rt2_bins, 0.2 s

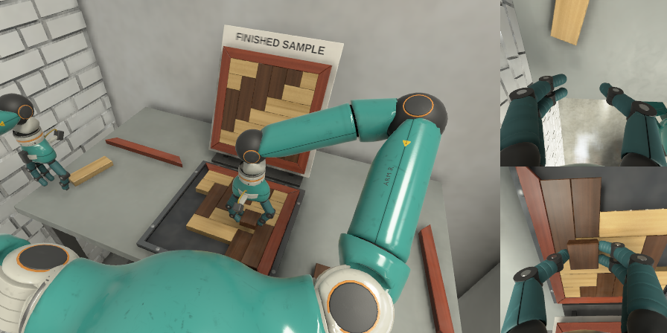R 366 -77 73, 0 -1 -100, 30 96 0, 39, tips 0 -29 145, 12 28 146, -12 28 146. L 444 482 74, -2 0 -100, -30 -95 1, 49, tips 0 33 145, 12 -33 147, -12 -32 147. Base. Camera -117 -88 680, 75 3 -66, 6 -100 3

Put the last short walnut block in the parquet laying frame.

0 104 166 127 128 128 127 206 128 128 128 128 128 128 128 128 128 128 128 128 128 128 128 156 128 128 128 128 128 128 128 128 128 128 128 128
